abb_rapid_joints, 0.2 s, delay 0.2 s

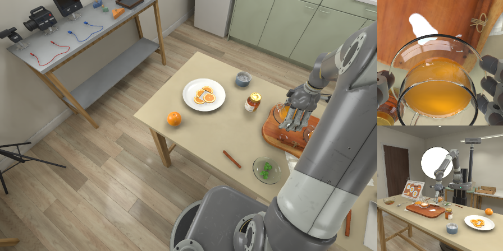R joints -9 34 -13 100 -6 57 143, 612 -6 147, -2 0 -100, -97 -24 2, 119, tips 0 -75 176, 30 60 178, 0 68 178, -30 61 178. Torso joints 895. Base. Head 28 60. Camera -1 188 828, 45 24 -86, 47 -88 0
MoveAbsJ [-9.2,33.7,-12.5,100.0,-6.3,56.8,143.5], vmax, fine, tool0;
g_MoveTo 119.2;
Set_thumb [0.0,-75.0,175.7];
Set_index [30.3,60.4,178.1];
Set_middle [0.0,67.5,177.7];
Set_ring [-30.3,61.1,178.0];
Set_torso [895.1];
Set_base [0.0,0.0,0.0];
Set_head [27.9,59.6];

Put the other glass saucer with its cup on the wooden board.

MoveAbsJ [-4.8,45.8,-14.5,82.9,-4.5,63.2,144.3], vmax, fine, tool0;
g_MoveTo 104.2;
Set_thumb [0.0,-57.1,177.4];
Set_index [30.3,51.7,178.2];
Set_middle [0.0,56.8,178.2];
Set_ring [-30.3,51.8,178.3];
Set_head [27.7,59.6];
